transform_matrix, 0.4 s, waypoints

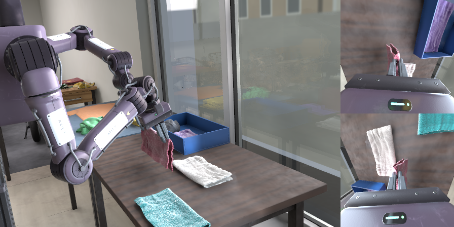R 479 -89 156, 30 0 -95, -95 0 -30, 4. L 478 108 155, 31 0 -95, 95 0 31, 6. Base. Camera -1 -1154 544, 42 87 -25, 89 -45 -8
right matrix: 0.002 -0.952 0.305 0.479 -1.000 -0.001 0.004 -0.089 -0.004 -0.305 -0.952 0.156; gripper: 0.004
left matrix: -0.002 0.951 0.308 0.478 1.000 0.001 0.003 0.108 0.003 0.308 -0.951 0.155; gripper: 0.006
base: 0.000 0.000 0.000

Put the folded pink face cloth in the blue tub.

right matrix: 0.002 -0.952 0.307 0.479 -1.000 -0.001 0.003 -0.089 -0.002 -0.307 -0.952 0.156; gripper: 0.000
left matrix: -0.003 0.952 0.306 0.478 1.000 0.004 -0.004 0.108 -0.005 0.306 -0.952 0.155; gripper: 0.005
base: 0.001 0.055 0.001
